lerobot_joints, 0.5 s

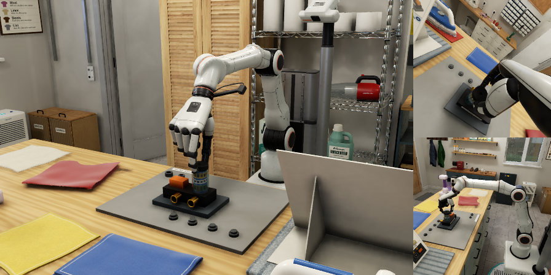R joints 5 13 80 -9 60 -26, 717 -14 151, -1 2 -100, 100 5 -1, 27, tips 21 33 176, 22 100 178, 9 63 89, -14 59 80, -31 59 72. Torso joints 376. Base. Camera 1719 571 578, -84 -47 -29, -48 88 -2
{"j1.pos": 5.0, "j2.pos": 12.6, "j3.pos": 80.0, "j4.pos": -9.1, "j5.pos": 59.9, "j6.pos": -26.1, "grip.pos": 20, "thumb_x.pos": 21.1, "thumb_y.pos": 33.2, "thumb_z.pos": 176.3, "index_x.pos": 21.6, "index_y.pos": 99.7, "index_z.pos": 178.0, "middle_x.pos": 9.3, "middle_y.pos": 63.4, "middle_z.pos": 89.2, "ring_x.pos": -14.0, "ring_y.pos": 59.3, "ring_z.pos": 79.9, "little_x.pos": -31.0, "little_y.pos": 59.2, "little_z.pos": 72.3, "t1.pos": 376.1, "forward.pos": 0.0, "left.pos": 0.0, "turn_left.pos": 0.0}

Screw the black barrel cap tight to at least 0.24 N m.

{"j1.pos": -4.8, "j2.pos": 14.2, "j3.pos": 78.1, "j4.pos": -45.5, "j5.pos": 70.7, "j6.pos": 27.4, "grip.pos": 9, "thumb_x.pos": 23.1, "thumb_y.pos": 50.0, "thumb_z.pos": 172.3, "index_x.pos": 23.6, "index_y.pos": 82.5, "index_z.pos": 173.9, "middle_x.pos": 9.3, "middle_y.pos": 63.5, "middle_z.pos": 89.4, "ring_x.pos": -15.0, "ring_y.pos": 61.3, "ring_z.pos": 78.9, "little_x.pos": -30.6, "little_y.pos": 59.5, "little_z.pos": 72.3, "t1.pos": 376.1, "forward.pos": 0.0, "left.pos": 0.0, "turn_left.pos": 0.0}
